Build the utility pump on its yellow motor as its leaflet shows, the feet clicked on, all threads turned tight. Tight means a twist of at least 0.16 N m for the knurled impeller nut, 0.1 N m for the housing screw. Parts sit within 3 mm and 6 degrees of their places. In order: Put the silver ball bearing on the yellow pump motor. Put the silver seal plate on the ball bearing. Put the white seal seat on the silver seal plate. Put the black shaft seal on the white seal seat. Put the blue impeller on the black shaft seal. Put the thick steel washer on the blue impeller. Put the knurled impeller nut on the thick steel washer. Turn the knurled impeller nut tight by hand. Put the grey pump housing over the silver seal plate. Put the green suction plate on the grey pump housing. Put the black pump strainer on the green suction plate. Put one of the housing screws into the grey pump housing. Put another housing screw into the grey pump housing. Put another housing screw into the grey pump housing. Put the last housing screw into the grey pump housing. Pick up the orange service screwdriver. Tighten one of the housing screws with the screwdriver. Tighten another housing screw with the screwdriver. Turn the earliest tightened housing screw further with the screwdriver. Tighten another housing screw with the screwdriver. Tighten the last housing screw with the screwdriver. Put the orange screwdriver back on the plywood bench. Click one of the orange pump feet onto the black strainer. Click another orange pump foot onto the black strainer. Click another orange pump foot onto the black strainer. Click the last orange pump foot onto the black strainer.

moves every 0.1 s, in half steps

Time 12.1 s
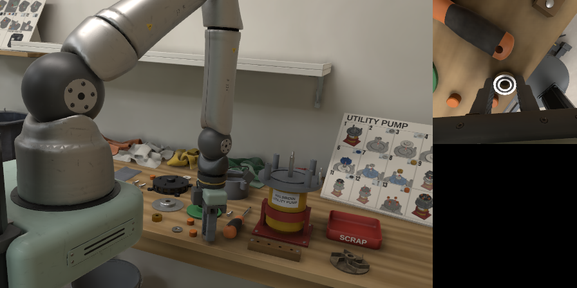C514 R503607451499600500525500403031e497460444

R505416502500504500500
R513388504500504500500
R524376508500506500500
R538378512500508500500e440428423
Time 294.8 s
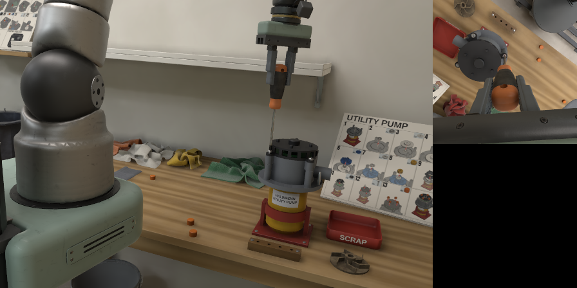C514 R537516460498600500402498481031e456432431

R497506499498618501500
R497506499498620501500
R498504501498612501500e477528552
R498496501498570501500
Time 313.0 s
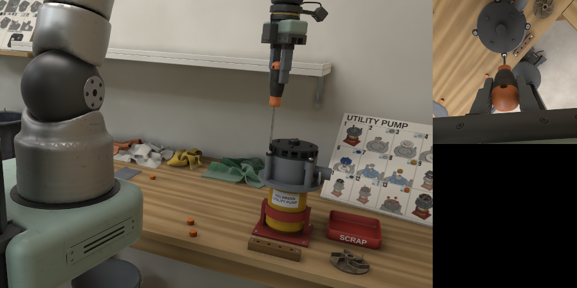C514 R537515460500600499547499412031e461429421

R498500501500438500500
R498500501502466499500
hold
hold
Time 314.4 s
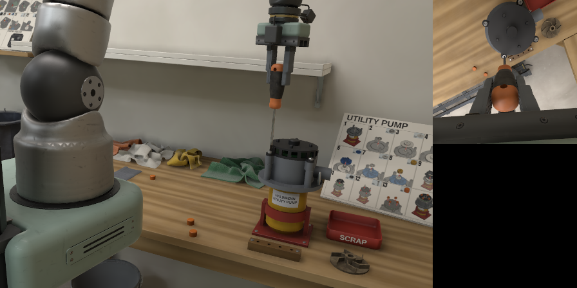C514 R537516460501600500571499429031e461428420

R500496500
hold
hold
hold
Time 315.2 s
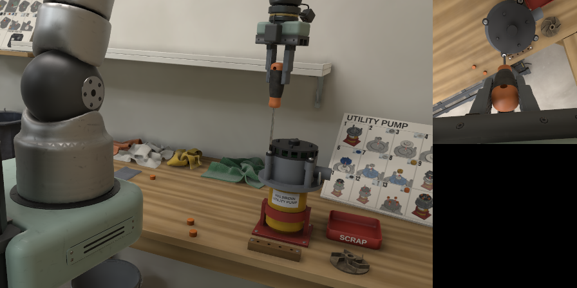C514 R537516460501600498571498430031e461428420

R500506500
R499512498
hold
R500504500
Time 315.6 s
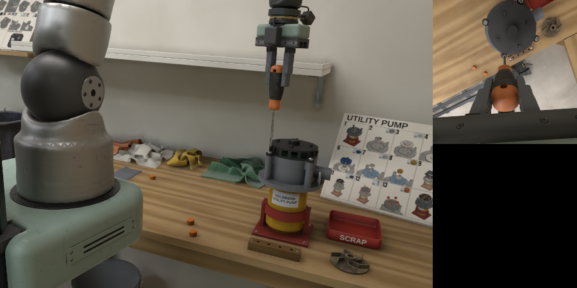C514 R537517460501600499571499430031e461429420

hold
hold
R499504498500530500500e495502512
R501504497500560500500
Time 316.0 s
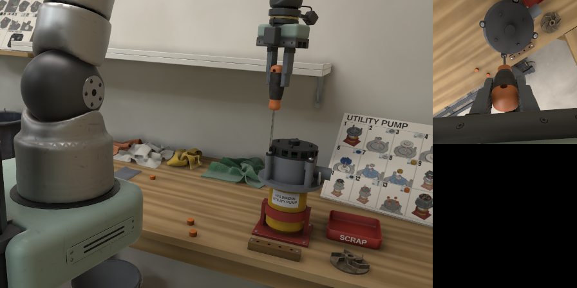C514 R537517460501600499560499420031e461429421

R500504500498572501500
R500504500498572501500
R499504498500572500500
R499504498500574500500
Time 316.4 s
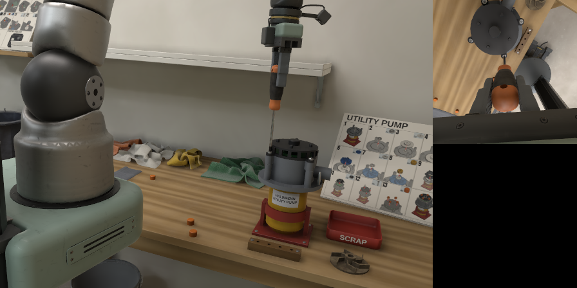C514 R537517460500600499510499400031e460429423

R499504498498574501500
R499504498498572501500
R499504498500574500500
R499504498498574501500e489508522
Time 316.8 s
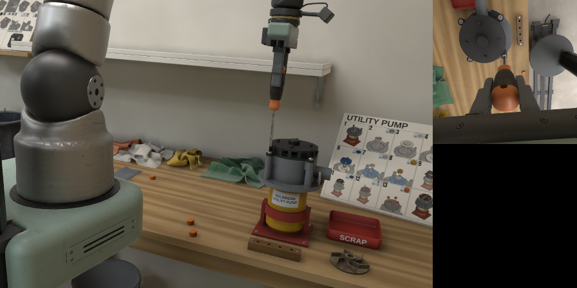C514 R537517460499600500456499410031e458430426

R497504499498572501500
R497504499497572499500
R497504499498574501500
R499504498498574501500
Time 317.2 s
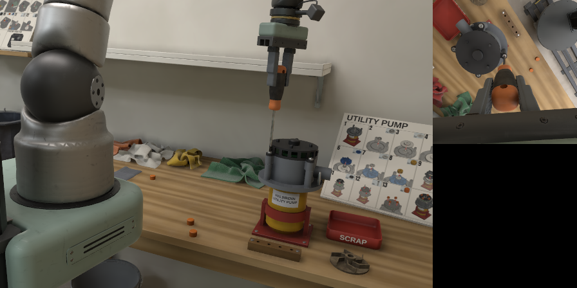C514 R537517460499600500416499446031e456431430

R497504499498574501500
R497502499498572501500e485512528
R497502499498572501500
R497502499498574501500
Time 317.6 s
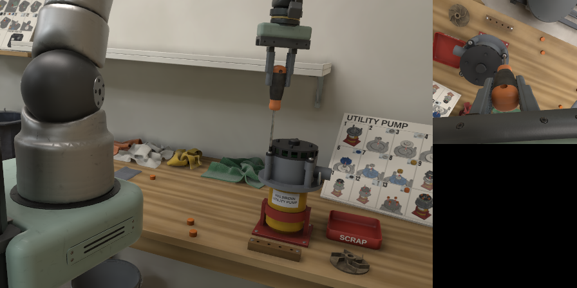C514 R536517460499600500400499497031e454434435

R497502499500574500500
R497502499498570501500
R498502501498554501500
R498502501498536501500
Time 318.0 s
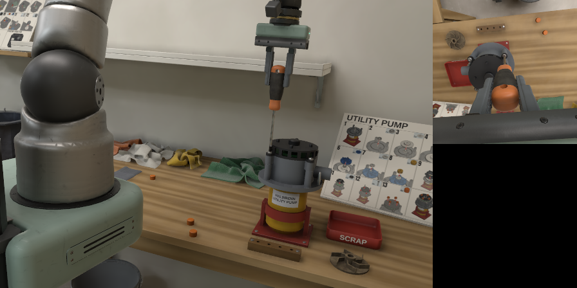C514 R536517460499600501408499540031e451436439

R500500500500490500500
hold
hold
hold
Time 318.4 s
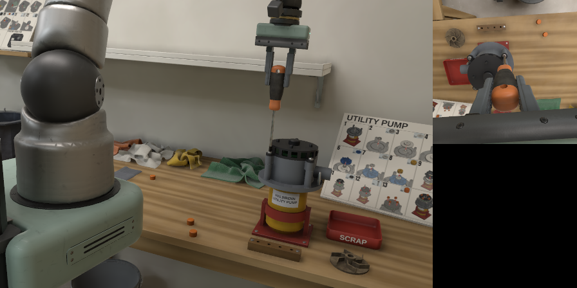C514 R536517460499600501406499533031e452436439

hold
R499502498500536500500
R499504498501564502500
R498504501500546500500
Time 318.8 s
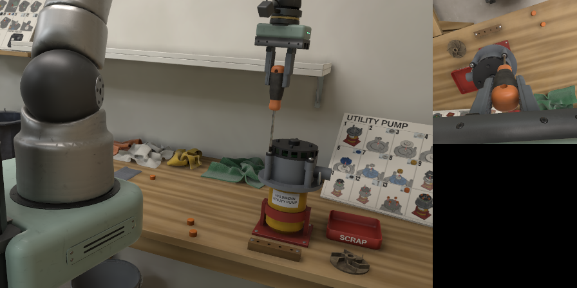C514 R536517459499600502418498557031e451437441

R498504501500520500500
hold
hold
R500504500498490501500
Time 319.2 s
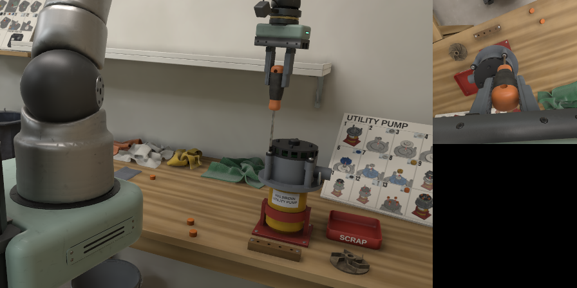C514 R536517459499600501419499559031e450437442

R500502500498480501500
R500494500500484500500
R500484500
R498474501
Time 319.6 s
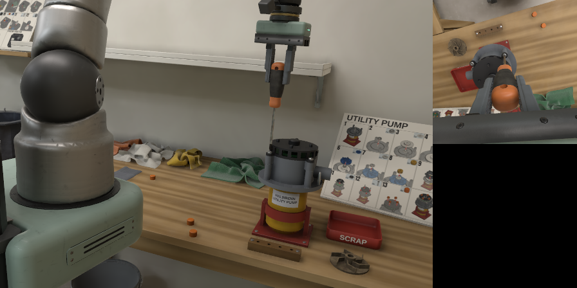C514 R536515459499600501414499551031e450436440

R496472502501494502500
R485476514504474498500
R471486531508448494500
R457514542513424491500
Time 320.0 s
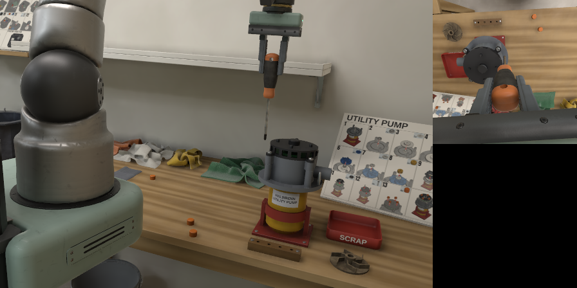C514 R533511463501600504405499532031e448433434

R454542546516406487500
R463558542513398482500
R472564533513398477500
R481566523512398476500
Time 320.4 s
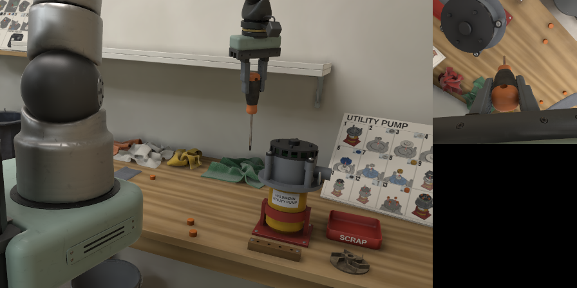C514 R524525473507598519414515452031e448428423

R486562516510400472500
R489560514509404469500
R493558513506408468500
R496554509506416468500
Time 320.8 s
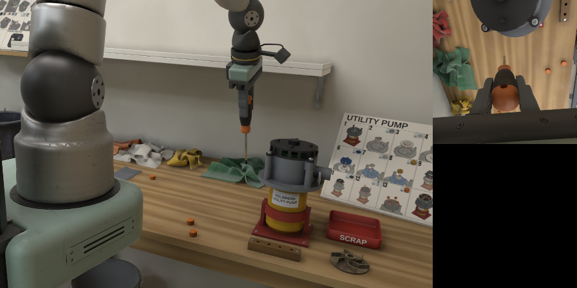C514 R522538476512594531471533410031e453427420

R496550506504424469500
R496548506503428467500
R496544506501436468500
R497542504501442470500e530508507
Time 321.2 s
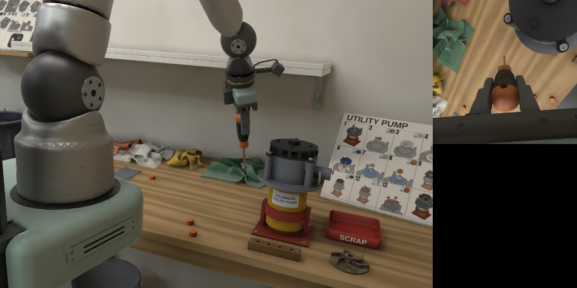C514 R521548477516590540526535410031e460428420

R497542504501444470500e539510505
R500540504500448473500e545510500
R501536502499456476500e540510500
R499534503499460476500e532512510
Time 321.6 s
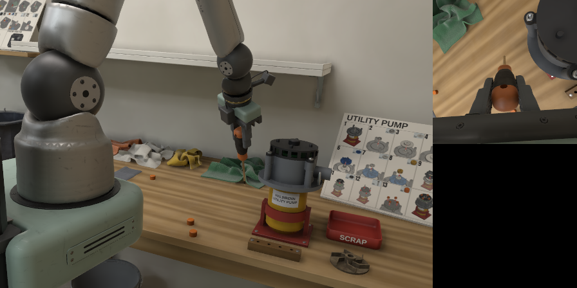C514 R521557478518587545562526426031e469431421

R497534504501460475500e518516527
R497538504501460475500e505522549
R500552504499454471500e496536581
R500562504498450465500e498552598
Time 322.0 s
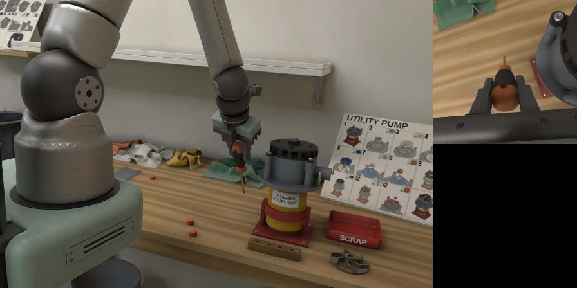C514 R521567479519584551587510451031e471436432

R502556504499462471500
R503540501501480484500
R502522499
R500508500
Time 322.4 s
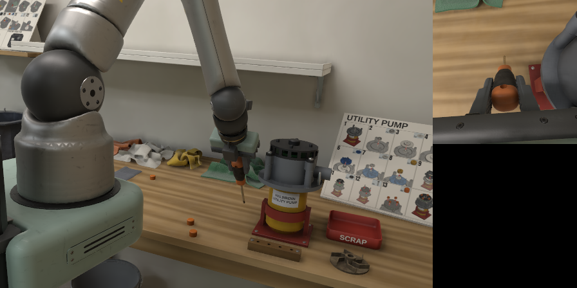C514 R521575479521582554593501463031e472444444

hold
R500500500
R500500500500500500508
R497510495499500498500
R492524488
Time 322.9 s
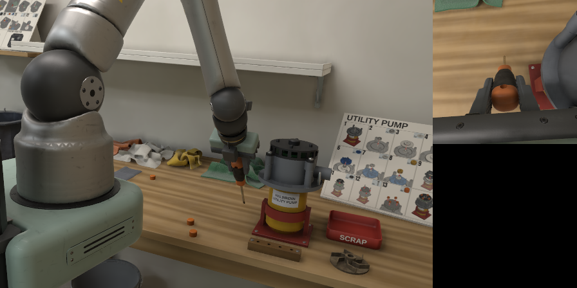C514 R521575479521582554593500463031e472445445

R489538479
R486546469
R484552461
R484552461
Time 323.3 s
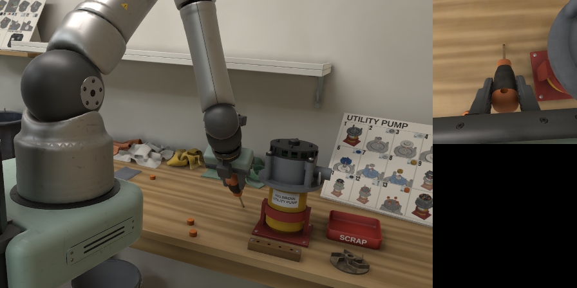C514 R518584474522581554593500463032e475453453

R486552464498500501500e510558551
R488554468e502570557
R489556474e497580560
R492558475e498586557
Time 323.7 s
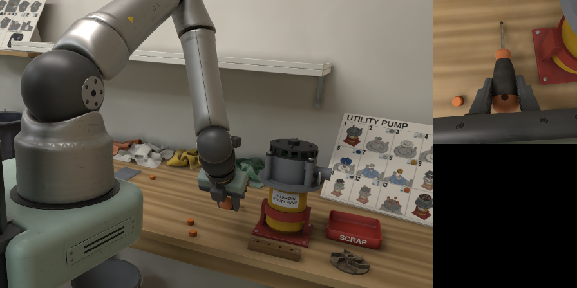C514 R515597465521582554593500463032e477468465

R494554480e493584553
R494548483e497572538
R495536489
R497524495
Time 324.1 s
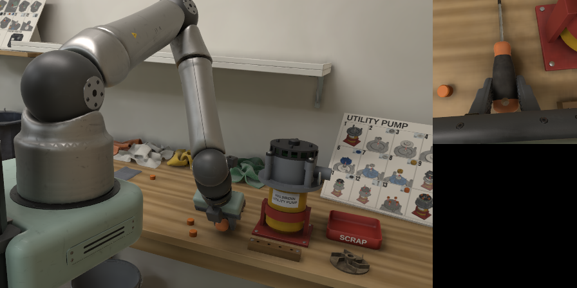C514 R514607462521582554593500463032e477483473

R499512498
hold
R500502500
hold
R500500500498500501516
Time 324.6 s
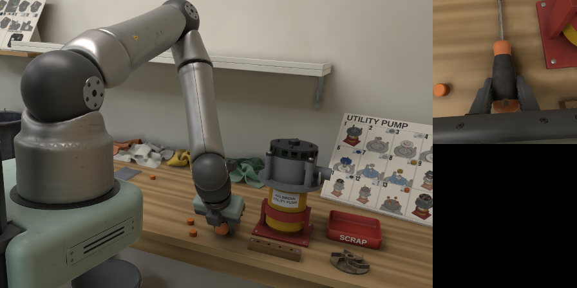C514 R514609462521582554593500463032e478485474

hold
hold
hold
hold
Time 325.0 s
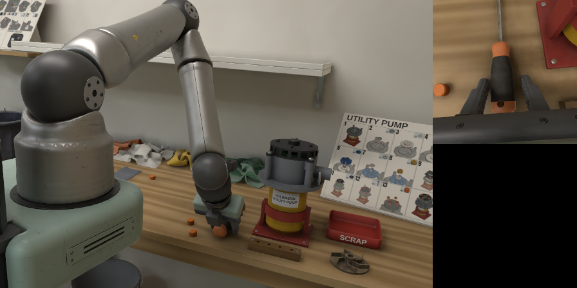C514 R514609462521582553593500463048e477485474

R500494500
R500486500
R500480500
R500476500
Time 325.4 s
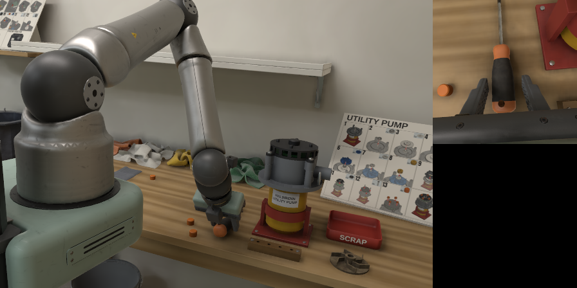C514 R514606462521582553593500463048e476482473

R500474500
R500476500
R499472498496502502500
R494466496490504507497
